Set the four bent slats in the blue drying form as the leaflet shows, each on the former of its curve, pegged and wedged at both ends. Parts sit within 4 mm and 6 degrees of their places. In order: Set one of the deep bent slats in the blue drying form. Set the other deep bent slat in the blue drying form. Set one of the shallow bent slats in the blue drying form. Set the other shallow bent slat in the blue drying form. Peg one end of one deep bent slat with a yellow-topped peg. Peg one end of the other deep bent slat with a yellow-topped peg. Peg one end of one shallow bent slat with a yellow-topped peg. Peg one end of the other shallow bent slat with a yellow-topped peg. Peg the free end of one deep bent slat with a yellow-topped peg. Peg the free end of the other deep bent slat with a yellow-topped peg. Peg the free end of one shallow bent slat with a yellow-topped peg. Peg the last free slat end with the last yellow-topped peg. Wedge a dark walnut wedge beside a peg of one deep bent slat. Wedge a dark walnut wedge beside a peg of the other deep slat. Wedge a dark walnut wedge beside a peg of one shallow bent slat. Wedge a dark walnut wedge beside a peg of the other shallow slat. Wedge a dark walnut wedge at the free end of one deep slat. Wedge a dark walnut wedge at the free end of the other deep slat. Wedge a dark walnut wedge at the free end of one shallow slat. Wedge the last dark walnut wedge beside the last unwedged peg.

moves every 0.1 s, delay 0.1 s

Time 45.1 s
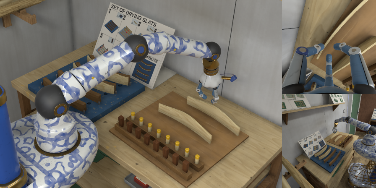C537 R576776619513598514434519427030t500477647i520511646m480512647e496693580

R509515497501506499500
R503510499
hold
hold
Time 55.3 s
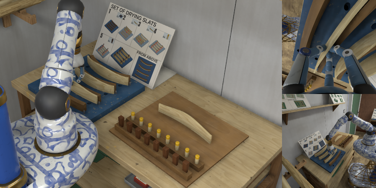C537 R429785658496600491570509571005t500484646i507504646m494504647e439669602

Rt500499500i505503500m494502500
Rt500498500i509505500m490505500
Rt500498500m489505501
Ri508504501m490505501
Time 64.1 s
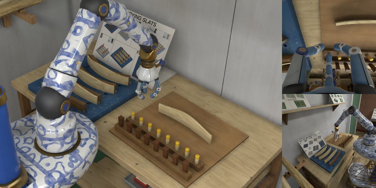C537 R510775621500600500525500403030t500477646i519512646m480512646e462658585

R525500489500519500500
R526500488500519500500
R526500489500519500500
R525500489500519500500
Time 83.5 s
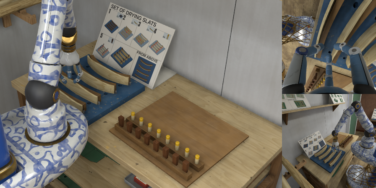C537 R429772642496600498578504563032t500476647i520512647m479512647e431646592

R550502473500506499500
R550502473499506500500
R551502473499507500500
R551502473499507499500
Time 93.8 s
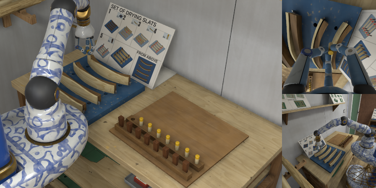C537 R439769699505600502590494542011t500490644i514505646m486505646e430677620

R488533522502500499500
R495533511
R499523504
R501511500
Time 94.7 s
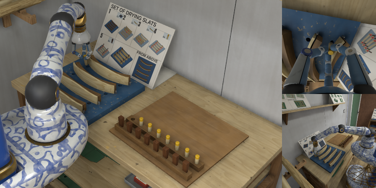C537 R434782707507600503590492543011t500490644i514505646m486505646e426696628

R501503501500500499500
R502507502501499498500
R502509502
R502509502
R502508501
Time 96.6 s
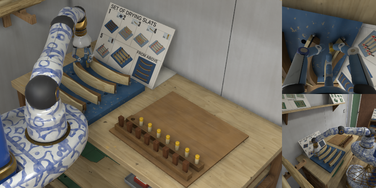C537 R435788709508600504590491543025t500480646i518510647m483510646e426700628

R502470495
R509470485t500497500i503502500m497502500
R518480469
R525491457t500497500
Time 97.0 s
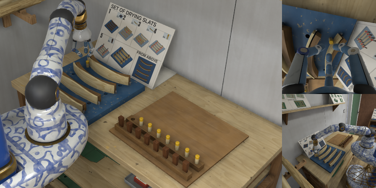C537 R436778707508600505590490543025t500479646i518510647m482510647e427690626

R528496452499501501500e520456474
R529499452e521464475
R529500452
R529500452498501501500
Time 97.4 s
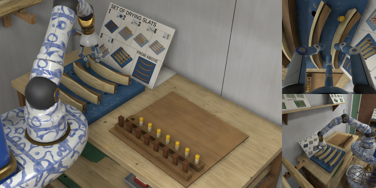C537 R448775687507600505590491542032t500476646i521512647m479512647e434670615

R529500452
R529500452
R529500452499501501500
R529500453
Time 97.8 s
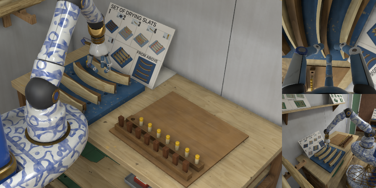C537 R459775669506600504591493541032t500476646i521512647m479512647e441659604

R530500453498501501500
R529500453498501501500
R529500452
R530500452499501501500
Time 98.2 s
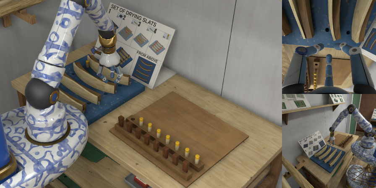C537 R472775646505600502591495540032t500476646i521512647m479512647e447653594

R530499453
R530500453499501501500
R529500453
R530500452498501500500
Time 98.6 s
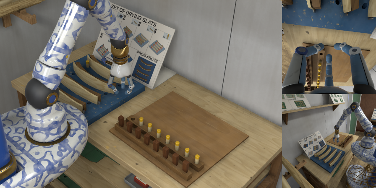C537 R484775625503600502592496539032t500476646i521512647m479512647e453649583

R530499452498501500500
R528505455499501501500
R525514459499501501500
R518521470
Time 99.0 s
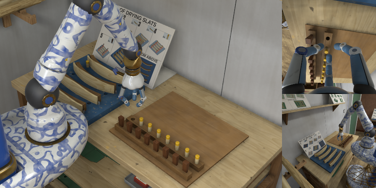C537 R495775608502600501592498538032t500476646i521512647m479512647e459647573

R509521485
R503515496
R501507500
hold
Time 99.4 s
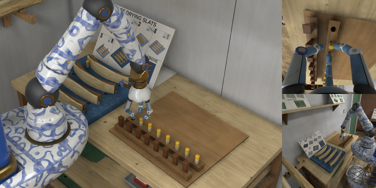C537 R501783597501600500593499538032t500476646i521512647m479512647e466651572

hold
hold
hold
R499505500
R499510500
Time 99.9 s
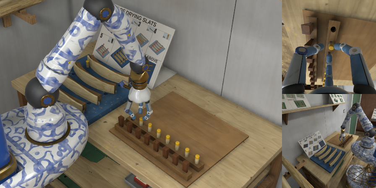C537 R501784597502600500593499538032t500476646i521512647m479512647e466652572

R499513500500501499500
R499512500
R499507500
hold
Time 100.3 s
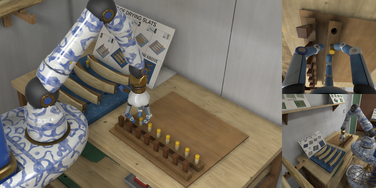C537 R500789597502600500593498537032t500476646i521512647m479512647e468654575

hold
R500500500t500502500i498499500m502498500
Rt500508500i493496500m507496500
Rt500510500i491495500m504497500
Rt500505500i496497500m505497500
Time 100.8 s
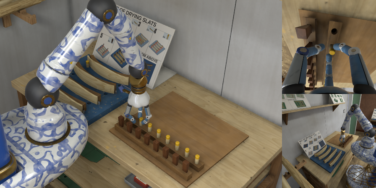C537 R500789597502600500593498537028t500478646i519511647m481511647e468655575

Rm501499500
Rt500502498i496497497m506497497
Rt500505497i493496496m508496496
Rt500505498
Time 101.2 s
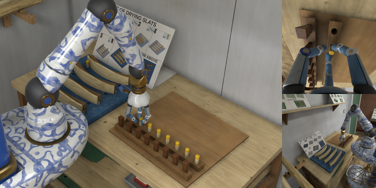C537 R500789597502600500593498537017t500484646i515508646m485508647e468655575

hold
Rt500501500
hold
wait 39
R500498500
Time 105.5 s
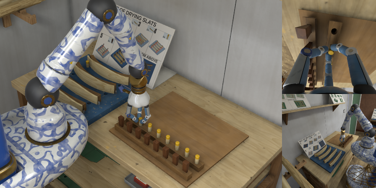C537 R500789597502600500593498537011t500489644i514505645m486506645e468655575

R500492500
R500483500
R500469500
R498458502
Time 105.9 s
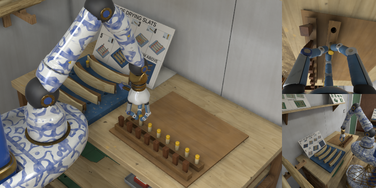C537 R500786597503600500593498537011t500489644i514505645m486506645e466652574

R490459511500499500500
R480468522500499499500e474484495
R471482533500499499500
R466493538
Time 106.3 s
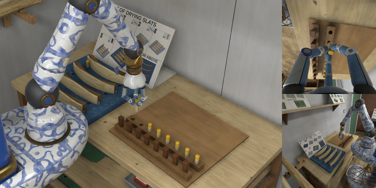C537 R495769604504600500593496538011t500489644i514505645m486506645e455644569

R463500540501499499500
R463501540
R463500540501499499500
R464500541
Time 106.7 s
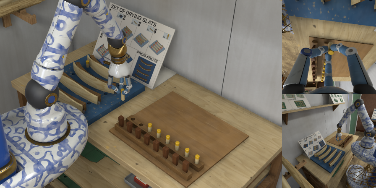C537 R482769618506600501592495539011t500489644i514505645m486506645e448643576

R464500541501499499500
R464499540
R464499539501499499500
R464500540
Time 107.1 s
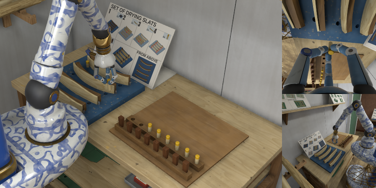C537 R465768638507600501591493540011t500489644i514505645m486506645e441645585

R463500540501499499500
R463500540502499499500
R464500540
R465500540501499499500
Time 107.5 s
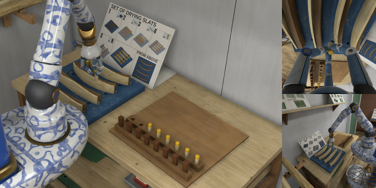C537 R450768655509600503591490541011t500489644i514505645m486506645e434649595

R464500540501499499500
R463500540501499499500
R464499540501499499500
R465500540502499499500e485522522
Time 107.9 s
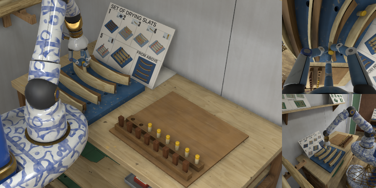C537 R435769673511599503590489542011t500489644i514505645m486506645e427656605

R465502539502499499500e485525522
R467507537501499499500
R476522526
R487536515
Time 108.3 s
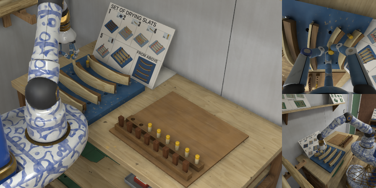C537 R421771689513599504589487543011t500489644i514505645m486506645e420667615

R496534506
R499524501
R500511499
R501503499501500500500
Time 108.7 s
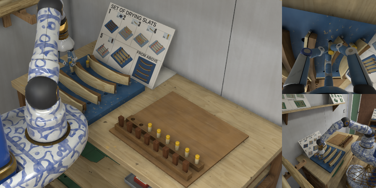C537 R419783692513599504589486543011t500489644i514505645m486506645e418677621

hold
hold
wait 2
R501502501
R502505501499500501500
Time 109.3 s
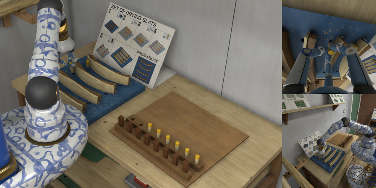C537 R419783692513599505589486543011t500489644i514505645m486506645e418677621

R502507501
R502507500499501501500
R501506500
R500505500
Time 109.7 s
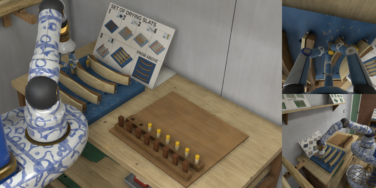C537 R420786692512599504589487543011t500489644i514505645m486506645e418679622

R500503500
R500501500
hold
R500500500
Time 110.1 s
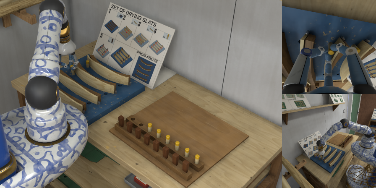C537 R420788692512599504590488543011t500489644i514505645m486506645e419680622

hold
Rt500497501i496501499m504500499
Rt500493502i500503500m499502500
Rt500491502i503505501m496504501
Ri504504501m496504501
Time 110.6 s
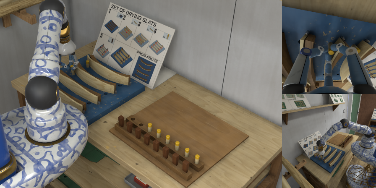C537 R420788692512599504590488543013t500488645i514506646m486506646e419680622

Ri503503501m497504501
R500499500m499502500
R500493500
R500485500
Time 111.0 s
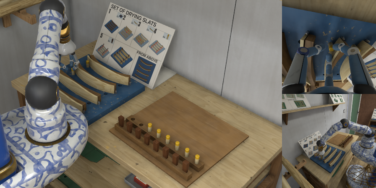C537 R420788692512599504590488543025t500480646i518510647m482511647e419680622

R502475498m500499500
R505469494t500497500i503501500m497501500
R517475481t500496500
R529486468499500501500
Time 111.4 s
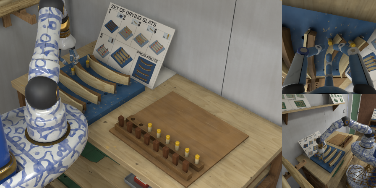C537 R421780692512599504590488542025t500480646i518511647m482511646e419674619

R536494460499500502500i501501500
R536498459499501502500
R536499460499501502500
R536500460
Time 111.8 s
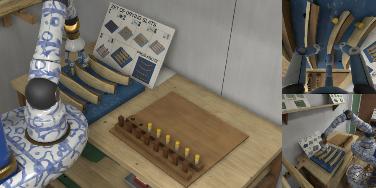C537 R434775676510599504590490542032t500476646i521512647m480512646e427662610

R537500459498501502500
R537500459
R537500460498501502500e524487479
R536500460e524488478
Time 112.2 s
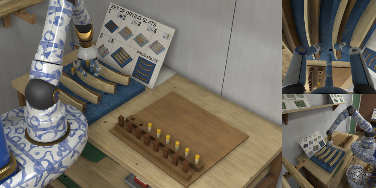C537 R447775660507600502591493541032t500476646i521512647m480512646e435654601

R537500460499501501500e521490478
R537500459499501502500
R536499459
R537499460499500501500
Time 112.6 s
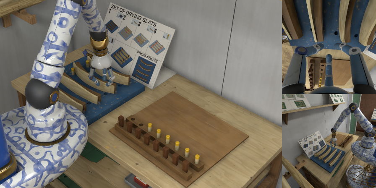C537 R464775641504600501592496540032t500476646i521512647m480512646e445650591

R537500460498501501500
R537500460498501502500
R536500459
R537500459499501501500
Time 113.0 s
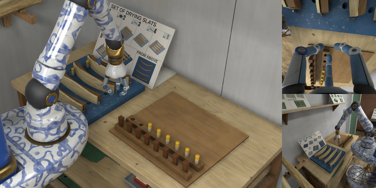C537 R477775625502600500592498539032t500476646i521512647m480512646e453647581

R537500459499501502500
R537500459499501502500
R537500459499501501500
R536501460498501501500
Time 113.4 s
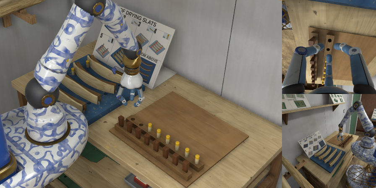C537 R494775606498600499592502538032t500476646i521512647m480512646e460647571

R533509464
R528518470499501501500
R517521481
R507518492
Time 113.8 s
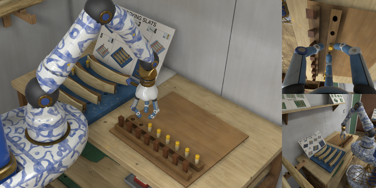C537 R506777591496600498593504537032t500476646i521512647m480512646e469651565

R501511498
hold
hold
hold
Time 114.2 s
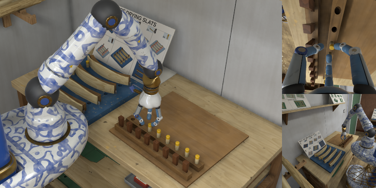C537 R509784588496600497593505537032t500476646i521512647m479512646e473654565

hold
R499505501
R499511501
R499514501500499500500
R499512500
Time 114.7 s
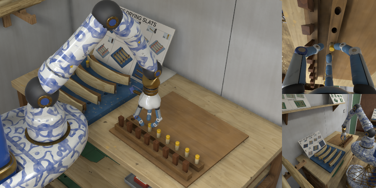C537 R509786588496600497593505537032t500476646i521512647m479512646e474655566

R499507500
hold
hold
Rt500502500i497498500m502499500
Rt500508500i495497500m507496500
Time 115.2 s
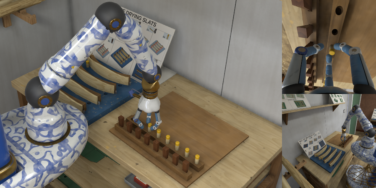C537 R509789588496600497593505538032t500476646i521512647m480512646e475657567

Rt500510500m508495500
Rt500504500i495497500m504498500
Rt500502500m502499500
Rt500502499i494497498m504498498
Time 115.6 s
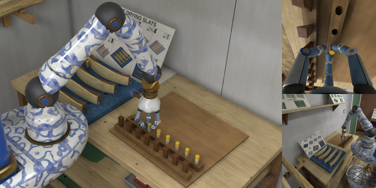C537 R509789588496600497593505538018t500484646i516509647m486508647e475657567

Rt500505498i493496496m507496497
Rm507496496
Rt500503499i493497497m507497497
Rm507498497
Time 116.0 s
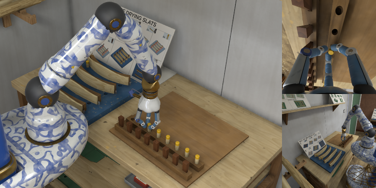C537 R509789588496600497593505538012t500488645i514506646m486506646e475657567

hold
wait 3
R500499500
R500492499
R500481499
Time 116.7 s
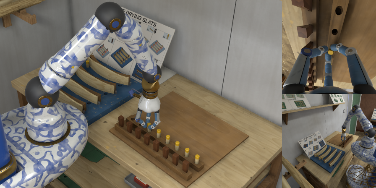C537 R509789588496600497593505538011t500489645i514506646m486505646e475657567

R499465500
R497455503
R484460512500499499500
R470472523500497499500
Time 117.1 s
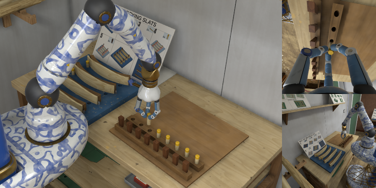C537 R508774589497600498593504537011t500489644i514505646m486505646e468650564

R460486532500497499500
R456495535501497500500
R454500535501497500500e483495511
R454500535501496499500
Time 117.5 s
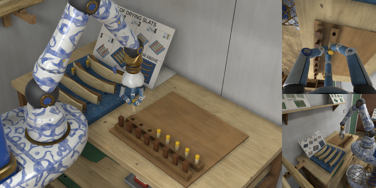C537 R494769601499600498591502541011t500489644i514505646m486505646e456643567

R454500535501496499500
R454500535501497499500
R454500535501497500500
R454500535501497500500
